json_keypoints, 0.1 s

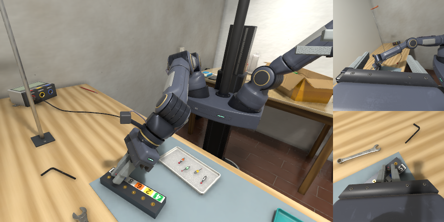R 777 -39 46, 54 -35 -76, -54 -84 0, 14. L 456 280 389, 27 -96 -7, -92 -23 -32, 110. Camera 994 225 405, -77 -46 -45, -54 84 7
{"right": {"points": [711.9, 3.1, 137.3, 786.4, -24.4, 45.7, 767.9, -53.2, 45.8]}, "left": {"points": [424.2, 395.2, 396.8, 396.7, 264.7, 367.8, 516.1, 295.1, 409.3]}}

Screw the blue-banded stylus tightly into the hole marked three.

{"right": {"points": [707.8, -4.2, 136.3, 784.7, -24.0, 44.6, 769.3, -54.5, 44.7]}, "left": {"points": [424.5, 395.1, 396.8, 397.0, 264.6, 367.7, 516.3, 294.9, 409.3]}}
